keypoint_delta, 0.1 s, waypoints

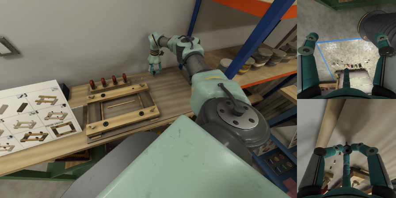R 42 541 690, 0 100 0, 32 0 -95, 20, tips 0 -18 145, 18 10 146, -14 8 145. L -509 321 -105, 0 100 0, 74 0 68, 142, tips 0 82 147, 71 -41 147, -71 -41 147. Base. Head -42 52. Camera 603, 0 79 61, 100 0 0

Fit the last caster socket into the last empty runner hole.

R499499499506499485496499514t500510495i482490490m514495493 L500500499499500501499500501 B500500500
